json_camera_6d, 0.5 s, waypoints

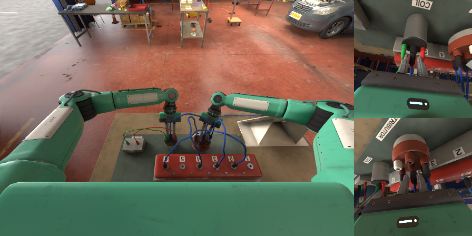R 148 96 650, -32 91 27, 87 39 -29, 22. L -34 89 640, 1 97 22, 100 -1 1, 22. Base. Head 0 53. Camera 710, 0 -60 -80
{"right": {"position": [0.148, 0.096, 0.650], "rotation": [0.365, -0.143, 0.920, 0.875, 0.390, -0.287], "gripper": 0.022}, "left": {"position": [-0.034, 0.089, 0.640], "rotation": [-0.011, -0.222, 0.975, 1.000, -0.014, 0.008], "gripper": 0.022}, "base": [0.000, 0.000, 0.000], "head": [0.000, 0.919]}

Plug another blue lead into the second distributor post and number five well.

{"right": {"position": [0.159, 0.070, 0.643], "rotation": [0.373, -0.151, 0.916, 0.874, 0.390, -0.291], "gripper": 0.022}, "left": {"position": [-0.037, 0.060, 0.633], "rotation": [-0.017, -0.226, 0.974, 1.000, -0.012, 0.014], "gripper": 0.022}, "base": [0.000, 0.000, 0.000], "head": [-0.001, 0.919]}
